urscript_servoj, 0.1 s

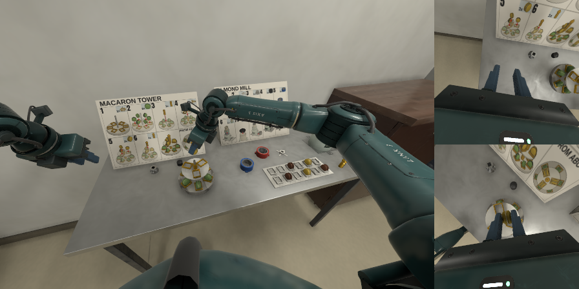R joints 87 24 -86 90 -94 68 3, 525 5 153, 20 38 -90, 89 -46 1, 20. L joints 56 67 -42 119 -113 90 43, 477 316 195, 47 0 -88, 0 -100 0, 30. Torso joints 345. Base. Camera 114 -14 503, 76 -13 -63, -17 -99 0
servoj([1.5220, 0.4222, -1.4995, 1.5682, -1.6447, 1.1829, 0.0482]) # right
rq_move(209) # right
servoj([0.9796, 1.1643, -0.7404, 2.0806, -1.9809, 1.5641, 0.7515]) # left
rq_move(186) # left
set_torso([0.345])
set_base([0.000, 0.000, 0.0000])

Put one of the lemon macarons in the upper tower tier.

servoj([1.5019, 0.3424, -1.5093, 1.5299, -1.6637, 1.1617, 0.0382]) # right
rq_move(210) # right
servoj([0.9805, 1.1631, -0.7405, 2.0812, -1.9810, 1.5654, 0.7523]) # left
